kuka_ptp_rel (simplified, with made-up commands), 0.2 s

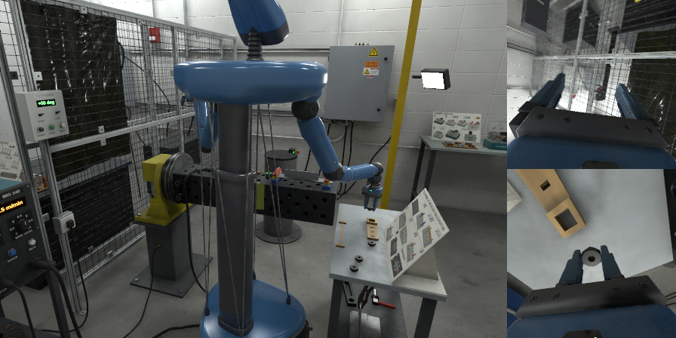R joints 27 27 63 0 -89 -21, 538 -445 67, 0 0 -100, 9 100 0, 35. L joints 60 36 135 1 -106 0, 346 677 580, 46 78 -42, -86 50 0, 94. Torso joints 677. Base. Camera -1107 -709 791, 81 50 -31, 53 -85 1

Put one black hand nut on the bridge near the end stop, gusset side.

R: PTP_REL {A1 -0.01, A2 -0.04, A3 0.76, A4 -0.01, A5 -0.74, A6 0.01}
R: GRIP(0.0)
L: PTP_REL {A1 -0.05, A2 0.60, A3 -0.09, A4 -0.05, A5 -0.52, A6 0.00}
SET_torso({t1 17.6})
